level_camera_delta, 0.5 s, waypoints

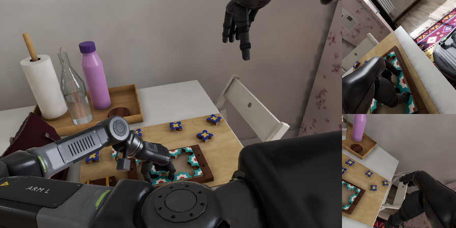R 139 212 570, 0 100 0, -15 0 99, 96, tips 15 -12 123, 21 106 124, 4 106 125, -13 107 122, -28 104 102. L -66 584 505, 1 100 -1, -97 1 -22, 25, tips 16 -19 124, 15 -74 125, 7 -45 63, -11 -43 56, -22 -42 51. Base. Camera 621, -3 57 82, 100 6 0

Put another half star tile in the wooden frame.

R500500500 L500500500500500500505t500503500i500497500m500500500r500500500l501500501
